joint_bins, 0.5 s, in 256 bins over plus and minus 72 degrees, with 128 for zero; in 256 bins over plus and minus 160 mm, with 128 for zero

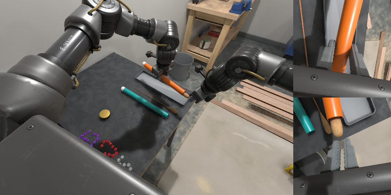R joints 88 6 -94 82 -65 -7 -83, 577 42 135, 18 31 -93, 92 -39 5, 9. L joints 100 19 -121 80 -63 -5 41, 661 241 123, 30 14 -94, 90 -37 23, 27. Torso joints 790. Base. Head 29 51. Camera 118 38 641, 56 30 -77, 48 -88 0

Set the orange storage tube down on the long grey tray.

128 125 128 123 128 129 127 0 128 128 128 128 128 128 128 42 128 128 128 128 128 128
